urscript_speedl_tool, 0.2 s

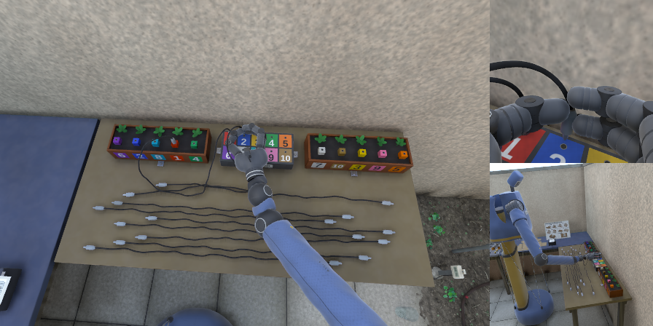R -14 821 500, -20 9 98, 97 -13 21, 0, tips 0 -13 159, 15 5 158, -15 12 160. Base. Camera 927, -1 91 41, 100 1 0

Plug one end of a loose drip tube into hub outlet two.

speedl(in_tool([-0.007, 0.001, -0.002, 0.00, 0.00, 0.00]), a=5)
rq_move(255)
set_thumb([0.000, 0.000, 0.000])
set_index([0.000, 0.000, 0.000])
set_middle([0.000, 0.000, 0.000])
set_base([0.000, 0.000, 0.00])
